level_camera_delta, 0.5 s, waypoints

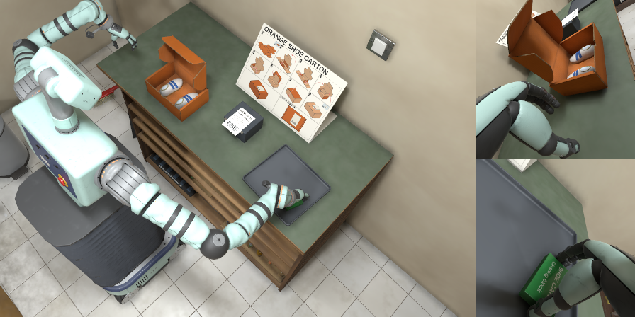R 263 1485 609, 0 100 0, 91 0 42, 67, tips 13 -2 105, 17 77 106, 3 78 105. L -413 1341 1221, 0 100 0, -100 0 6, 52, tips 13 -7 104, 18 -72 105, 3 -72 105. Base. Camera 1503, 3 88 47, 100 -4 0

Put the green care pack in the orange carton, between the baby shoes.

R500473500500500500483t501525501i500483500m500492500 L500500500500500500499t500500500i500500500m500500500 B500500500
